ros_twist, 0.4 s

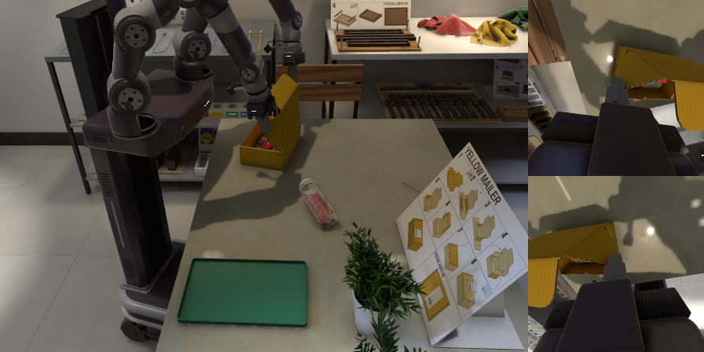R 347 62 938, 8 24 -97, 1 -97 -24, 0. L 342 399 938, 10 -23 -97, 2 -97 24, 0. Base. Camera 757 -1139 1628, -27 78 -57, 95 31 -3

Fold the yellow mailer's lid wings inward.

right_twist: {linear: {x: -0.030, y: 0.023, z: -0.004}, angular: {x: 0.00, y: 0.00, z: 0.00}}
right_gripper: {position: 0.000}
left_twist: {linear: {x: -0.029, y: -0.023, z: -0.003}, angular: {x: 0.00, y: 0.00, z: 0.00}}
left_gripper: {position: 0.000}
cmd_vel: {linear: {x: 0.000, y: 0.000}, angular: {z: 0.000}}
